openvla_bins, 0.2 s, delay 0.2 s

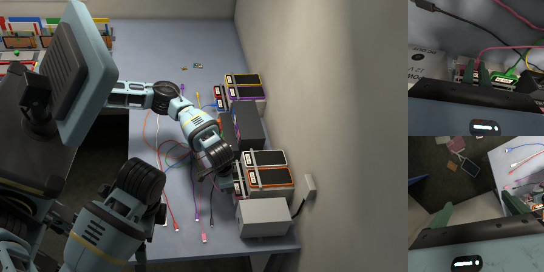R -130 222 868, -7 66 75, 7 -74 67, 110. L 88 187 1365, 19 63 75, -12 -75 65, 11. Base. Camera 1184, 7 -66 -74

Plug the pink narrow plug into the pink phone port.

128 128 128 128 128 128 255 128 128 128 128 128 128 51 128 128 128
